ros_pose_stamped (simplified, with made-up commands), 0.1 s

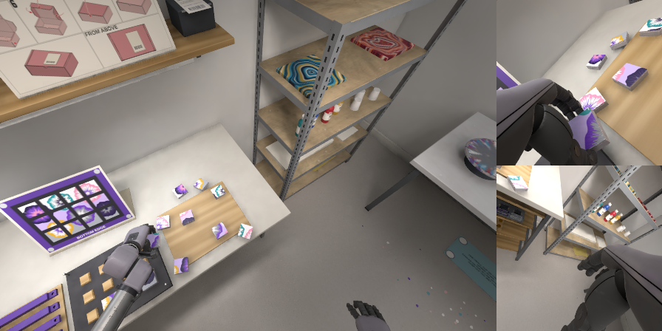R 214 -319 182, 0 -16 -99, 98 18 -3, 96, tips 15 -12 123, 26 105 124, 5 106 125, -16 106 122, -40 102 103. L 335 435 86, 0 0 -100, -90 -43 0, 50, tips 15 -13 125, 23 -78 125, 5 -78 125, -12 -43 56, -28 -40 51. Base. Camera 228 14 956, 52 11 -85, 21 -98 0
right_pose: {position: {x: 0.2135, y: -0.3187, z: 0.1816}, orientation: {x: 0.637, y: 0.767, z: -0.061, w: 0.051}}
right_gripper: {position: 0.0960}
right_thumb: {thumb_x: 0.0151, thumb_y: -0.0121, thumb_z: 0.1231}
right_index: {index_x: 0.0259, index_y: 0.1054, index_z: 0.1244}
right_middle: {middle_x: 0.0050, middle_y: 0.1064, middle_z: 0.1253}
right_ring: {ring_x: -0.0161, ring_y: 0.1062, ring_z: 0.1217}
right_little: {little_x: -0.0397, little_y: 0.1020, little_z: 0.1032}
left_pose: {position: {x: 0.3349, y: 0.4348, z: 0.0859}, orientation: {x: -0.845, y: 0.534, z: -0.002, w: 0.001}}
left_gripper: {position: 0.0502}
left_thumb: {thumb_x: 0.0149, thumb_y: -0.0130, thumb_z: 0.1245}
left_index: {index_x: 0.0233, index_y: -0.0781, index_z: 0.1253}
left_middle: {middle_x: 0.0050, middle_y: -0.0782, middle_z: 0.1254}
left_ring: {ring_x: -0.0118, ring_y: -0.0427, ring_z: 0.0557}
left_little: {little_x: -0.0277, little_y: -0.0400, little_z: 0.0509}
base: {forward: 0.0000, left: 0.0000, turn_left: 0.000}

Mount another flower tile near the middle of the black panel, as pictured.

right_pose: {position: {x: 0.2134, y: -0.3186, z: 0.1816}, orientation: {x: 0.637, y: 0.767, z: -0.062, w: 0.052}}
right_thumb: {thumb_x: 0.0150, thumb_y: -0.0120, thumb_z: 0.1231}
right_ring: {ring_x: -0.0161, ring_y: 0.1062, ring_z: 0.1218}
left_pose: {position: {x: 0.2821, y: 0.4716, z: 0.0849}, orientation: {x: -0.872, y: 0.489, z: -0.002, w: 0.001}}
left_gripper: {position: 0.0354}
left_thumb: {thumb_x: 0.0160, thumb_y: -0.0298, thumb_z: 0.1225}
left_index: {index_x: 0.0223, index_y: -0.0711, index_z: 0.1244}
left_middle: {middle_x: 0.0050, middle_y: -0.0703, middle_z: 0.1236}
left_ring: {ring_x: -0.0116, ring_y: -0.0423, ring_z: 0.0559}
left_little: {little_x: -0.0275, little_y: -0.0401, little_z: 0.0508}
